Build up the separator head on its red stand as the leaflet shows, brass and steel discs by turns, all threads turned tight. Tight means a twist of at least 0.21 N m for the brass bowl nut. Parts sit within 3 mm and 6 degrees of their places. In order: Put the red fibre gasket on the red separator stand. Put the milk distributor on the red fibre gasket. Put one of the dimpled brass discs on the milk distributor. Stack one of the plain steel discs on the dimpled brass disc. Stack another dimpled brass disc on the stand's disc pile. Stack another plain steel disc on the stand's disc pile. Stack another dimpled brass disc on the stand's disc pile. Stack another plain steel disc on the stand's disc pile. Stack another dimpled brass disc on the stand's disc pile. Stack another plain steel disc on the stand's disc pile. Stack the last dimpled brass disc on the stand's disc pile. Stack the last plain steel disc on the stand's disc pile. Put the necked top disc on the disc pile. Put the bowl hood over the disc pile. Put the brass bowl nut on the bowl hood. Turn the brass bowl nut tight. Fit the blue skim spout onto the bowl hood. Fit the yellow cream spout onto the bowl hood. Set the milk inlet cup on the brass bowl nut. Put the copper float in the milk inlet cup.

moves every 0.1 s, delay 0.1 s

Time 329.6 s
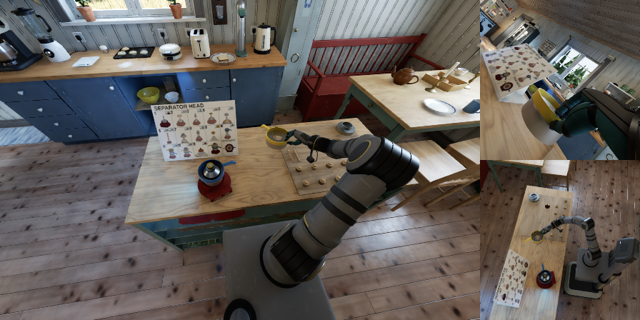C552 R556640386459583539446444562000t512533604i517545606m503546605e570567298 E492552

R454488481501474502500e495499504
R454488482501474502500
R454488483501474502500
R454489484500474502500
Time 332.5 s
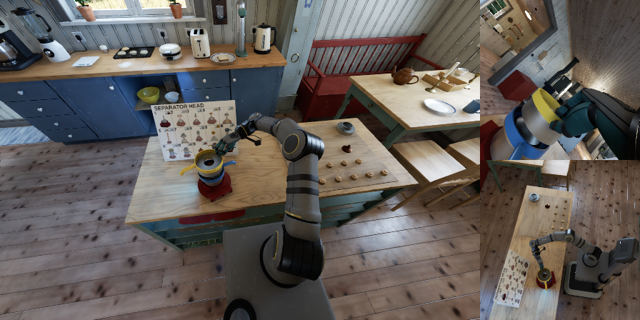C552 R479637362449578464434438458000t512533604i517545606m503546605e544585325 E492552

R500502499502493496500
R500504499
R500504499501498499500
hold
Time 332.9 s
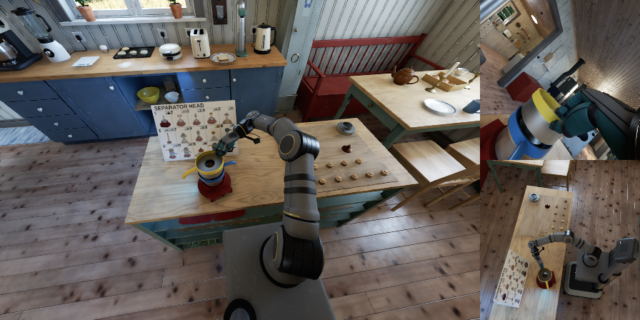C552 R479637362455581462435441452000t512533604i517545606m503546605e542587326 E492552

hold
hold
hold
hold
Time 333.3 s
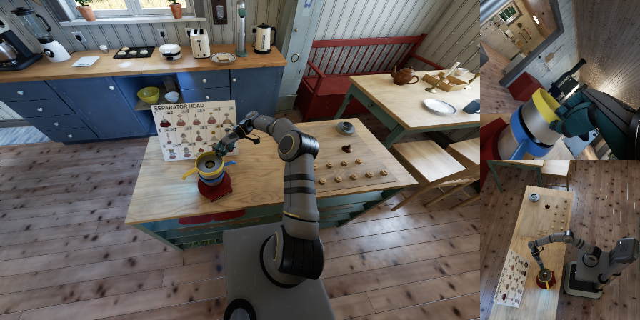C552 R479638362455581463435442452000t512533604i517545606m503546605e541587326 E492552

Ri500494498m500495498
R501499499
hold
hold
R501499500
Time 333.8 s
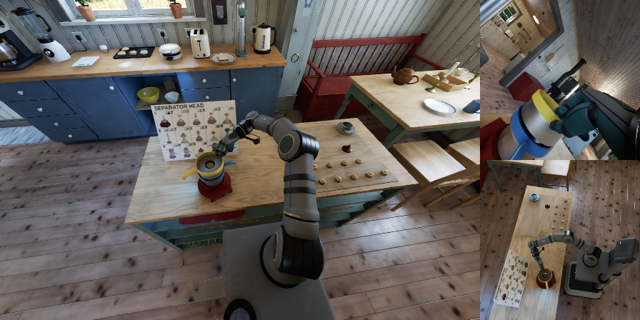C552 R479638361455581463435442452000t512533604i518545606m503546605e542587326 E492552

hold
hold
R501500501499498501500
R500501501498497502500
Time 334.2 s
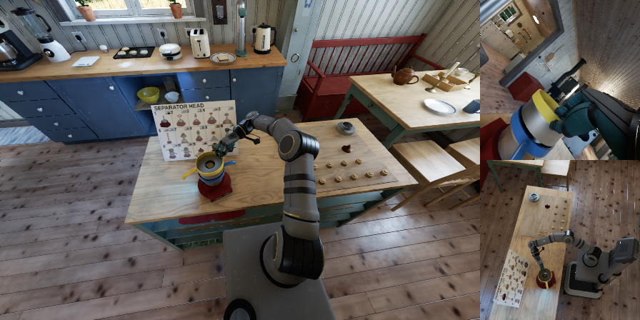C552 R480638361455581463435442452000t512533604i518545606m503546605e542587326 E492552

R500502501
R499503500
R500503500
R500505500
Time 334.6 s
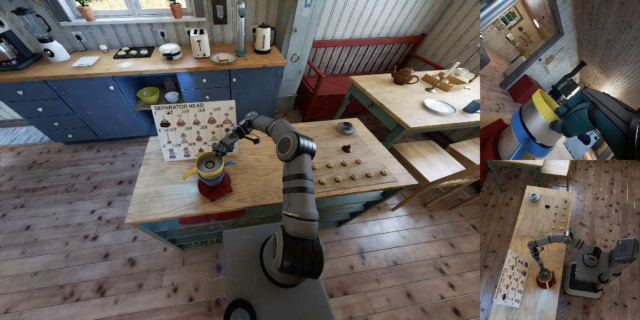C552 R479639362455580460437440451000t512533604i518545606m503546605e541589327 E492552

R501507500
R501508500
R502508500
R502508501
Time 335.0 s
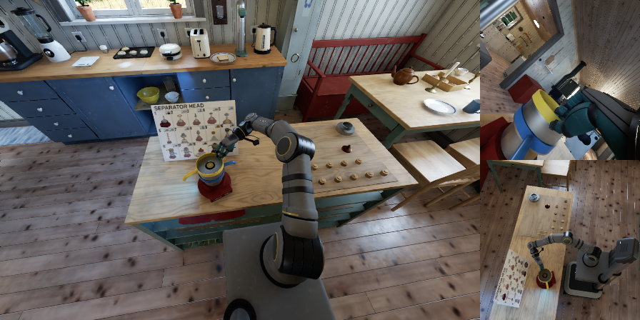C552 R479641362455580460437440451000t512533604i518545606m503546605e540590328 E492552

R501507501
R501506500
hold
hold
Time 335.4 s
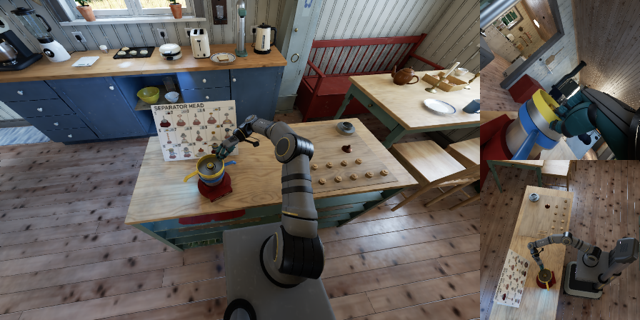C552 R480644362455580460437440451000t512533604i518545606m503546605e540592328 E492552

R501500500
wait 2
Rt501505499i499496499m500497499
Rt500499500i500499500m500499500
Ri500501500m500501500
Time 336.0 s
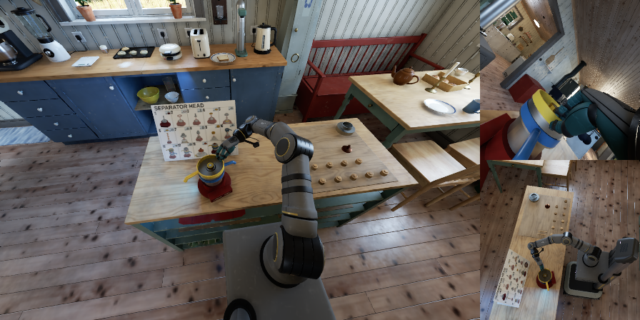C552 R480644362455580460437440451002t512531605i518546606m503546606e540592328 E492552

Rt500499500i500501500m500502500
Rt500498500i500502500m500503500
R500500500t500497500i500503500m500503500
Rt501493499i500508499m500506499
Rt501495500i500506499m500505500
hold
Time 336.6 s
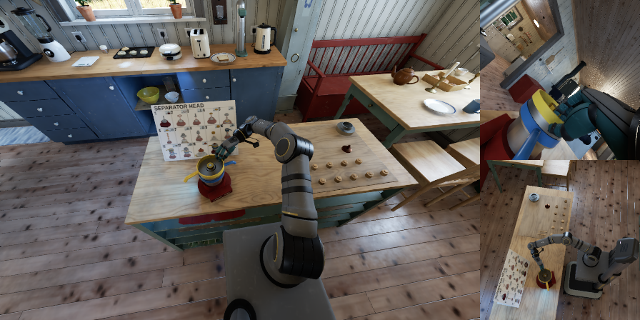C552 R480644362455580460437440451012t512527604i518552606m503552605e540592328 E492552

hold
Ri499500500
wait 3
R501496501
R502489502
R502482502
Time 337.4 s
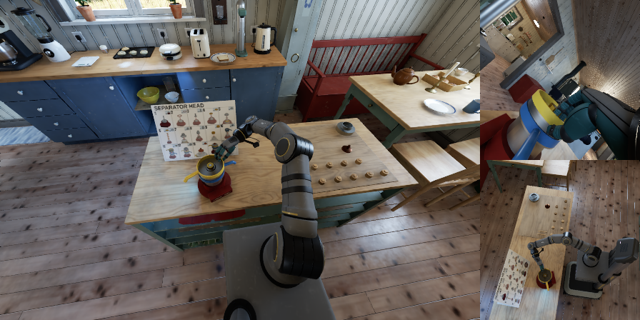C552 R480644362455580460437440451017t513525605i517554605m503554606e540592328 E492552

R501476500
R500478498
R499485498
hold
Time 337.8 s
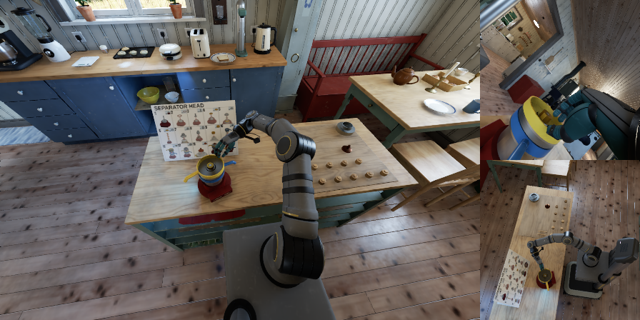C552 R480637362455580460437440451017t513525605i517554605m503554606e540589327 E492552

hold
hold
hold
B500498500
B500492500
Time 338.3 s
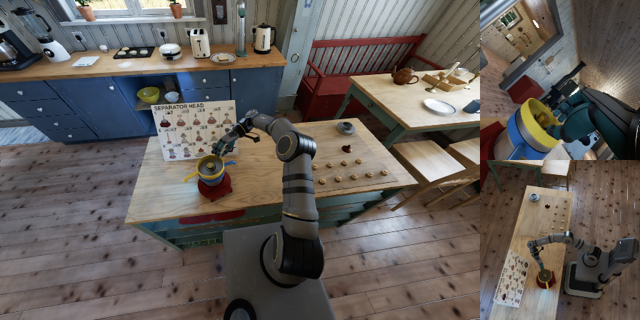C552 R480636362455580460437440451017t513525605i517554605m503554606e540588327 E492552

B500483500
B500473500
B500463499
B500454499
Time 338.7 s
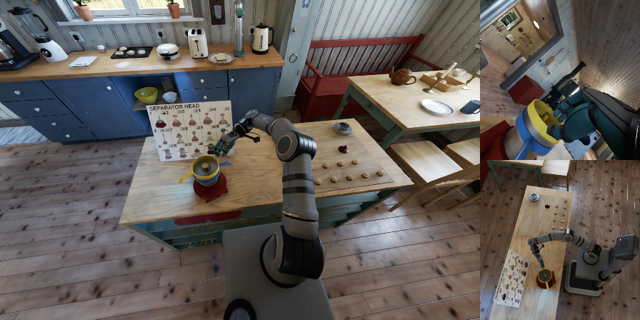C552 R480632361455580460437440451017t513525605i517554605m503554606e539584326 E492552

B500447499
B500440500
B500435500
B501430499
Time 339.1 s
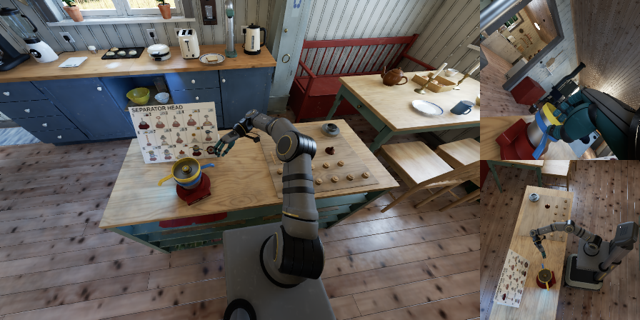C552 R486631365455580460437440451017t513525605i517554605m503554606e544582330 E492552

B501427499
B500424499
B500424499
B500425499
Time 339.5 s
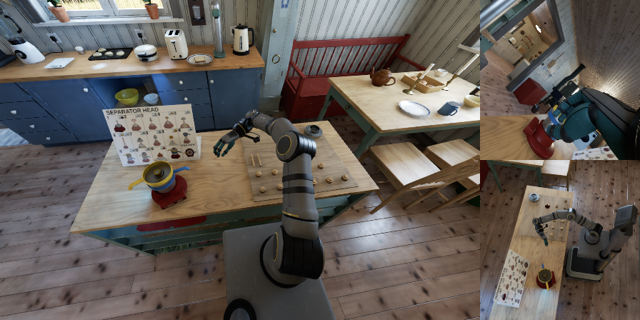C552 R481634364454580461437440452017t513525605i517554605m503554606e538585328 E492552

B500427499
B500430499
B500435499
B500441500
